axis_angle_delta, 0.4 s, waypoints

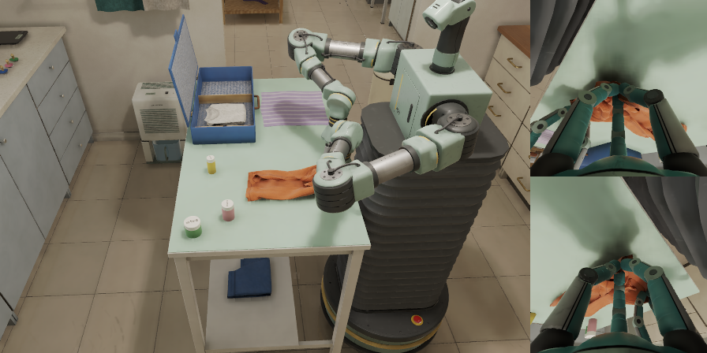R 297 -58 893, 7 16 -99, -27 95 13, 4, tips 0 -5 148, 9 7 148, -11 8 148. L 313 54 892, 7 -16 -99, 27 95 -13, 2, tips 0 8 147, 5 -3 147, -10 -7 148. Base. Camera 573 1094 1855, -3 -75 -66, -100 4 -1

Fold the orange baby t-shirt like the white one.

right position: 1.3 -0.1 2.2; gripper: 0.0; thumb: 0.0 1.2 -0.6; index: -1.3 -0.8 -0.8; middle: 1.3 -0.9 -0.7
left position: 1.1 0.2 2.1; gripper: 0.0; thumb: 0.0 -1.0 -0.5; index: -1.1 0.7 -0.8; middle: 1.3 0.9 -0.8
base: 0.0 0.0 0.0
